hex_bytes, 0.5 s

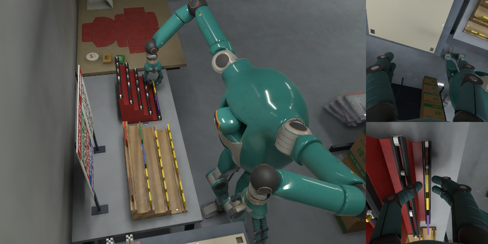R -119 1222 1352, 0 100 1, 97 -1 22, 18, tips 0 -18 145, 12 17 147, -12 17 147. L 229 928 420, 0 100 0, -43 0 91, 126, tips 0 75 145, 12 -74 147, -12 -74 147. Base. Camera 2083, 3 76 65, 100 -4 0

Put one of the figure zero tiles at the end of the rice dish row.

4C479253680880381FDB0800800800800800800800800800800800800800800800000800800800800800800800800800800800800
